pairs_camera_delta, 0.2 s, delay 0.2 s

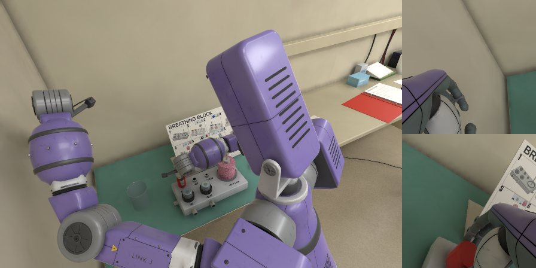R -95 214 1060, 7 79 61, -26 -58 77, 38, tips 13 20 124, 23 73 126, 6 73 125, -10 42 56. L -397 47 680, 7 79 61, 82 31 -48, 12, tips 17 -28 106, 17 -66 108, 6 -43 74, -10 -41 66. Base. Camera 910, -7 -79 -61

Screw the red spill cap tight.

R: position x=+1 y=+0 z=+1 rotation rx=-2.5 ry=-25.7 rz=-20.3 grip=+10 thumb thumb_x=+2 thumb_y=-5 thumb_z=+0 index index_x=+0 index_y=+5 index_z=+0 middle middle_x=+0 middle_y=+5 middle_z=+0 ring ring_x=+0 ring_y=-1 ring_z=+4 | L: position x=+0 y=+0 z=+0 thumb thumb_x=+0 thumb_y=+1 thumb_z=+0 index index_x=+0 index_y=+1 index_z=+0 middle middle_x=+0 middle_y=+0 middle_z=+0 ring ring_x=+0 ring_y=+0 ring_z=-1 | base forward=+0 left=+0 turn_left=+0.0
